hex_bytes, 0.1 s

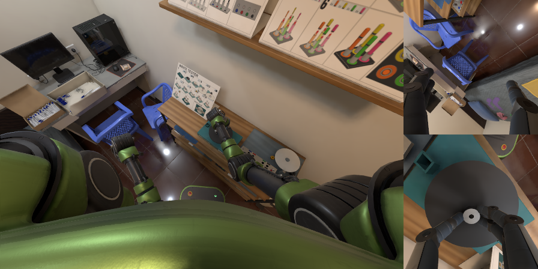R 144 882 461, 0 100 -1, -98 0 -21, 22, tips 0 -20 145, 12 19 147, -12 18 146. L -435 766 268, -35 82 45, -12 44 -89, 126, tips 0 75 145, 12 -74 147, -12 -74 147. Base. Camera 981, 0 90 44, 100 0 0

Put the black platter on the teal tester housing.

7FC806860800800800F3B800800800800800800800800800800800800800800800000800800800800800800800800800800800800
